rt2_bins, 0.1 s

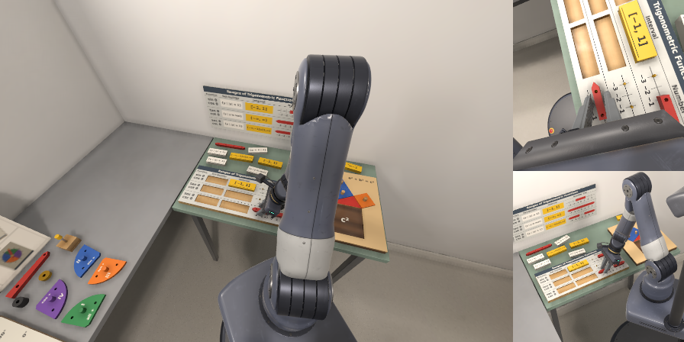R 356 -62 38, 28 34 -90, 77 -64 0, 23. Base. Camera 11 120 719, 59 -28 -76, -42 -91 0

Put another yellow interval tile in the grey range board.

0 129 127 139 128 128 128 202 128 128 128
